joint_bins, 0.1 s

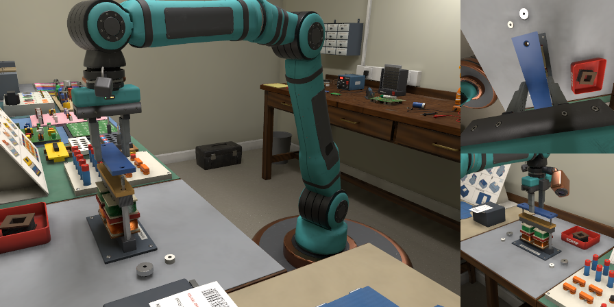R joints 2 15 78 0 87 104, 814 -27 172, 0 0 -100, 96 -28 0, 40. Base. Camera 1139 605 390, -68 -67 -31, -70 71 1

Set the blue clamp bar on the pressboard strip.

128 128 129 128 127 128 81 128 128 128
